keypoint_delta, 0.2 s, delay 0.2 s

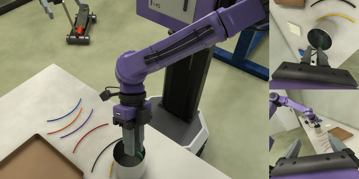R -222 443 763, 49 26 -83, -86 0 -51, 94. L -3 606 349, 2 83 -55, 70 38 60, 22. Camera 742, 0 74 68, 100 0 0

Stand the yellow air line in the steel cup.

R500500500 L501485502497502505499502503
